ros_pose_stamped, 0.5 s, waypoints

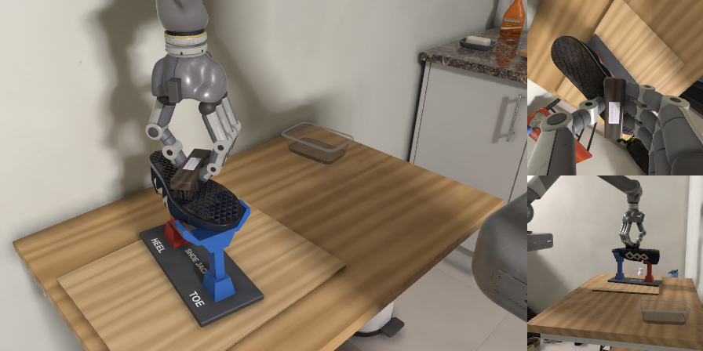R 568 296 237, 1 0 -100, -75 -66 -1, 28, tips 0 -28 175, 30 23 178, 0 24 177, -30 24 177. Base. Camera -43 613 588, 70 -52 -49, -60 -80 -1
pose: {position: {x: 0.5681, y: 0.2959, z: 0.2367}, orientation: {x: -0.910, y: 0.415, z: -0.006, w: 0.004}}
gripper: {position: 0.0278}
thumb: {thumb_x: 0.0000, thumb_y: -0.0276, thumb_z: 0.1755}
index: {index_x: 0.0303, index_y: 0.0230, index_z: 0.1776}
middle: {middle_x: 0.0000, middle_y: 0.0235, middle_z: 0.1774}
ring: {ring_x: -0.0303, ring_y: 0.0243, ring_z: 0.1771}
base: {forward: 0.0000, left: 0.0000, turn_left: 0.000}

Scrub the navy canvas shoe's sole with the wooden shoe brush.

pose: {position: {x: 0.5725, y: 0.2852, z: 0.2565}, orientation: {x: -0.911, y: 0.413, z: 0.000, w: -0.001}}
gripper: {position: 0.0130}
thumb: {thumb_x: 0.0000, thumb_y: -0.0051, thumb_z: 0.1672}
index: {index_x: 0.0303, index_y: 0.0102, index_z: 0.1740}
middle: {middle_x: 0.0000, middle_y: 0.0093, middle_z: 0.1729}
ring: {ring_x: -0.0303, ring_y: 0.0121, ring_z: 0.1729}
base: {forward: 0.0001, left: 0.0000, turn_left: 0.000}
